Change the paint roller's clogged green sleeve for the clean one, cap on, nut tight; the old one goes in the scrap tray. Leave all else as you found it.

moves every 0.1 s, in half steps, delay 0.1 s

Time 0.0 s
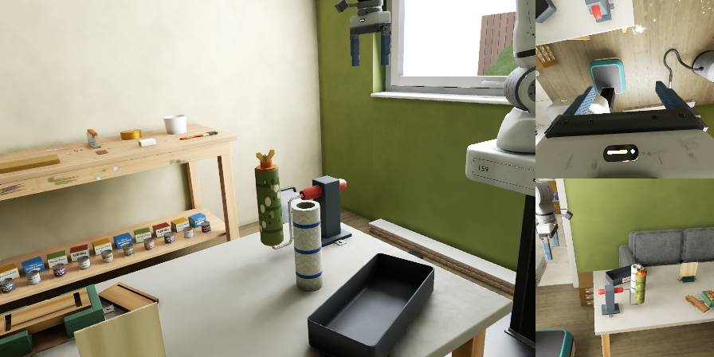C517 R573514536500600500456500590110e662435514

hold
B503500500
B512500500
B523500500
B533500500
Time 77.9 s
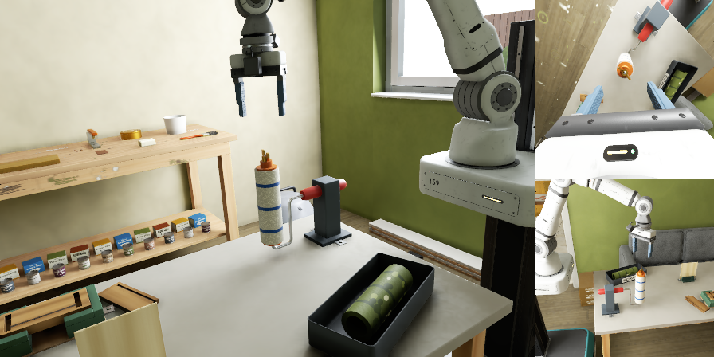C517 R498533468500600500594500467080e586446482

R500500500
hold
hold
hold
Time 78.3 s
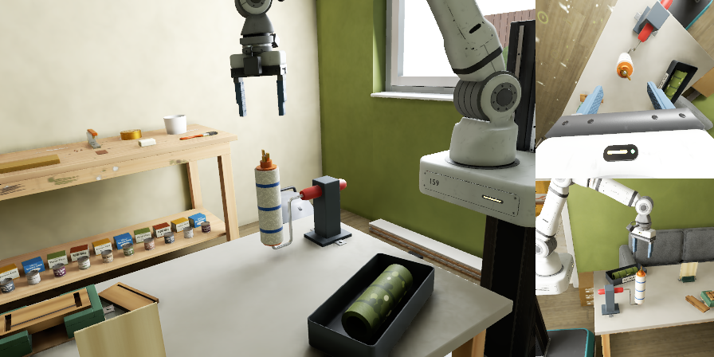C517 R498533468500600500594500467080e586446482

hold
hold
hold
hold
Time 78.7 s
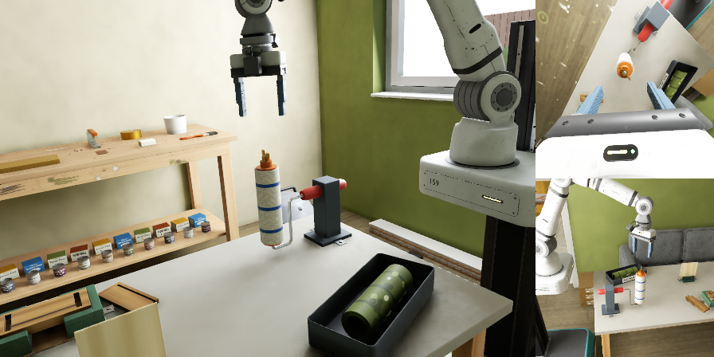C517 R498533468500600500594500467080e586446482

done
